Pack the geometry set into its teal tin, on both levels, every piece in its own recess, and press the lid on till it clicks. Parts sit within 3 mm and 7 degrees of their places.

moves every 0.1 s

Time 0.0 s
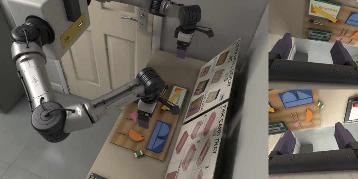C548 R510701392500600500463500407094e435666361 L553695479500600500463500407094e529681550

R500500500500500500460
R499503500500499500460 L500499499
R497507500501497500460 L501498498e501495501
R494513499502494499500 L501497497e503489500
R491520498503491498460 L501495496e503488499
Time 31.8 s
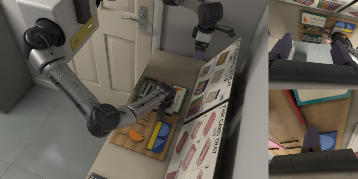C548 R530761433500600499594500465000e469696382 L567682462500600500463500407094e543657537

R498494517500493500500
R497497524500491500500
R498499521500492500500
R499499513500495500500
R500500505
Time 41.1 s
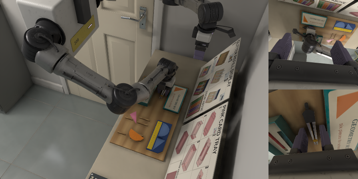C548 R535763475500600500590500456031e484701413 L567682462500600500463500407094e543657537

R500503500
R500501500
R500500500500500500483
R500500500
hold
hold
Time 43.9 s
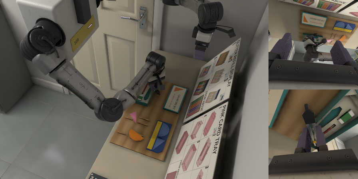C548 R521754476500600501408500460016e469721414 L568682462500600500463500407094e543657537

R490500502499547500500e484519512
R491500502500545500500e483518513
R492501501500538500500e485516511
R493502500500530500500
R496504500500520500500
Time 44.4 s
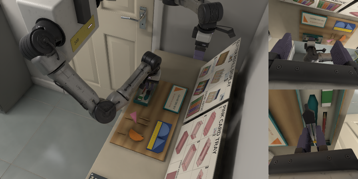C548 R516754477500600501404500529016e461730420 L567682462500600500463500407094e543657537

R498505500499511500500
R499505500
R500504500500501500500
hold
R500501500
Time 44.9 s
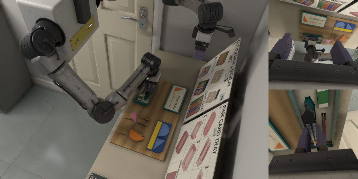C548 R516757477500600500406500535016e460731421 L567682462500600500463500407094e543657537

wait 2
R500501500500502500500
R500502499500503500500
R499505499
R499507498
R499508498
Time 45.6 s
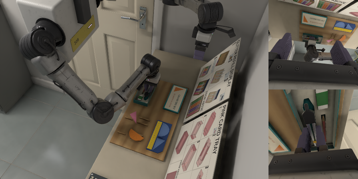C548 R516759476500600500407500537016e458732421 L567682462500600500463500407094e543657537

R500507499
R500506500
R500504500
R500503500
R500502500
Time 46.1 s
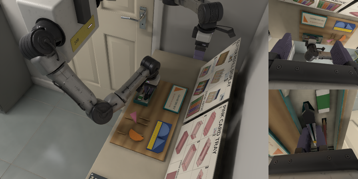C548 R516761476500600500407500537016e457733421 L567682462500600500463500407094e543657537

hold
hold
R500501500
R500503500
R500503500
R500502500
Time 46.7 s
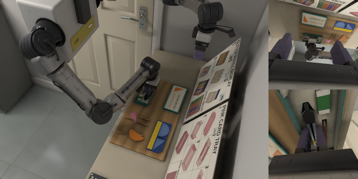C548 R516763476500600500407500537016e457733421 L567682462500600500463500407094e543657537

hold
R500500500500501500505
R500500500
hold
hold
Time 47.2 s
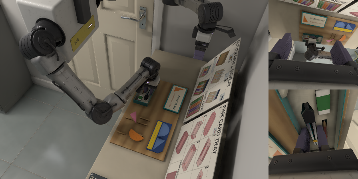C548 R516763476500600500408500538021e457733421 L567682462500600500463500407094e543657537

hold
hold
R500497500
R500492500
R500485500500499500500
R500481498500498500525e506494495
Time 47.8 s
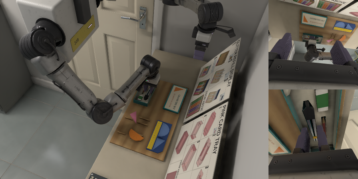C548 R515758476500600501407500537021e458733421 L567682462500600500463500407094e543657537

R496485493500495500500
R491491485500489500500
R483497473500480500500
R477499462500471500500
R472500453500465500500e484480437
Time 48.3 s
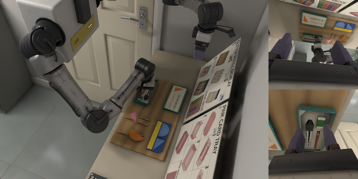C548 R507755463500600501400500503046e454730408 L567682462500600500463500407094e543657537

R469500450500462500500e483471431
R472500453500465500500e479474442
R476501462500471501500
R484504476500480501500
R491506486500489500500
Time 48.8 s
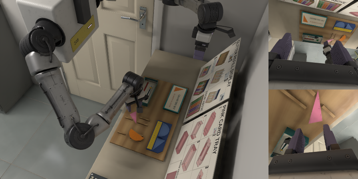C548 R495756443500600501412501453046e444719381 L567682462500600500463500407094e543657537

R497506494500495500500
R499505498
hold
hold
hold
R500502500500500500497
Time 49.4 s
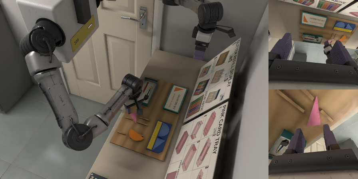C548 R495757442500600501413501450046e442719380 L567682462500600500463500407094e543657537

R500505500
R500508500
R500509500
R500508500
R500506500
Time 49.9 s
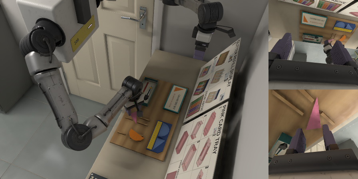C548 R494761442500600501413501450043e441720380 L567682462500600500463500407094e543657537

R500507500
R500509500
R500507500
R500504500
R500502500
